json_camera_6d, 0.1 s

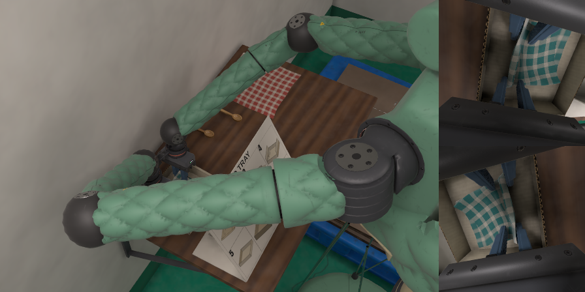R -130 111 1790, 6 75 66, -82 -33 46, 20. L -181 173 1744, 22 57 79, 82 33 -47, 22. Base. Camera 1534, -1 -59 -81
{"right": {"position": [-0.130, 0.111, 1.790], "rotation": [-0.565, 0.569, -0.597, -0.823, -0.333, 0.461], "gripper": 0.020}, "left": {"position": [-0.181, 0.173, 1.744], "rotation": [0.527, -0.751, 0.396, 0.820, 0.327, -0.470], "gripper": 0.022}, "base": [0.000, 0.000, 0.000]}

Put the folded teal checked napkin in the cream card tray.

{"right": {"position": [-0.134, 0.106, 1.787], "rotation": [-0.565, 0.569, -0.597, -0.823, -0.333, 0.461], "gripper": 0.020}, "left": {"position": [-0.185, 0.168, 1.742], "rotation": [0.528, -0.751, 0.396, 0.820, 0.328, -0.470], "gripper": 0.022}, "base": [0.000, 0.000, 0.000]}
